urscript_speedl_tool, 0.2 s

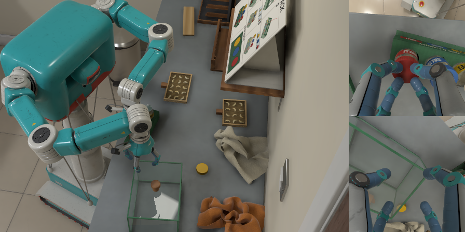R -104 1224 839, -1 100 0, 28 0 96, 66, tips 0 -39 123, 40 0 123, 0 40 123, -40 0 123. L -148 1317 1047, 0 100 1, -63 -1 78, 19, tips 0 16 123, 17 0 123, 0 -16 123, -17 0 123. Base. Camera 1419, 0 76 64, 100 0 0

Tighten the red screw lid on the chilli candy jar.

speedl(in_tool([0.000, 0.000, 0.000, 0.00, 0.00, 0.00]), a=5) # right
rq_move(122) # right
set_thumb([0.000, 0.000, 0.000]) # right
set_index([0.000, 0.000, 0.000]) # right
set_middle([0.000, 0.000, 0.000]) # right
set_ring([0.000, 0.000, 0.000]) # right
speedl(in_tool([-0.003, 0.002, 0.002, 0.01, 0.00, 1.51]), a=5) # left
rq_move(201) # left
set_thumb([0.000, 0.000, 0.000]) # left
set_index([0.000, 0.000, 0.000]) # left
set_middle([0.000, -0.005, 0.002]) # left
set_ring([0.000, 0.000, 0.000]) # left
set_base([0.000, 0.000, 0.00])
